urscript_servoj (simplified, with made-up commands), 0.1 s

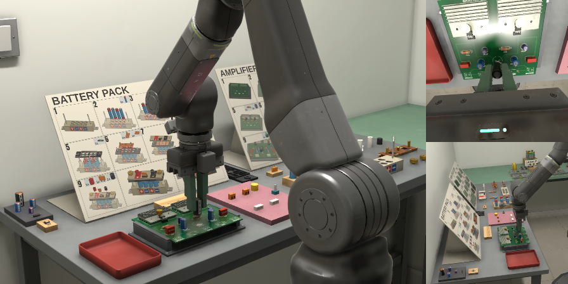R joints 12 35 101 0 44 0, 461 -154 65, 0 0 -100, -20 -98 1, 16. Torso joints 434. Base. Camera -312 769 529, 60 -76 -27, -79 -62 -1
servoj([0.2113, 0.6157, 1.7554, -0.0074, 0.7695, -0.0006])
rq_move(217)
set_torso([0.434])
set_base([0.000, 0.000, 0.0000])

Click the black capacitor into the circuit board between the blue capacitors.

servoj([0.2143, 0.6478, 1.7634, -0.0062, 0.7266, -0.0043])
rq_move(236)
set_base([0.000, 0.000, 0.0002])
